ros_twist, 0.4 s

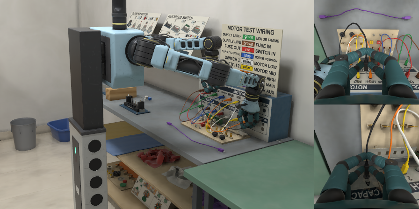R 588 -234 864, -1 14 -99, -8 99 14, 0, tips 18 -5 129, 19 5 130, -19 11 131, -19 -11 131. L 474 -91 1017, 0 0 -100, -7 100 0, 0, tips 19 4 129, 19 -6 130, -19 -12 131, -19 9 130. Base. Camera -540 -1528 1437, 44 86 -27, 89 -45 1

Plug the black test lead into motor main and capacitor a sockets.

right_twist: {linear: {x: 0.004, y: -0.001, z: 0.002}, angular: {x: 0.00, y: 0.00, z: 0.00}}
right_gripper: {position: 0.000}
right_thumb: {thumb_x: 0.000, thumb_y: 0.000, thumb_z: 0.000}
right_index: {index_x: 0.000, index_y: 0.000, index_z: 0.000}
right_middle: {middle_x: 0.000, middle_y: 0.000, middle_z: 0.000}
right_ring: {ring_x: 0.000, ring_y: 0.000, ring_z: 0.000}
left_twist: {linear: {x: 0.000, y: 0.000, z: 0.000}, angular: {x: 0.00, y: 0.00, z: 0.00}}
left_gripper: {position: 0.000}
left_thumb: {thumb_x: 0.000, thumb_y: 0.000, thumb_z: 0.000}
left_index: {index_x: 0.000, index_y: 0.000, index_z: 0.000}
left_middle: {middle_x: 0.000, middle_y: 0.000, middle_z: 0.000}
left_ring: {ring_x: 0.000, ring_y: 0.000, ring_z: 0.000}
cmd_vel: {linear: {x: 0.000, y: 0.000}, angular: {z: 0.000}}
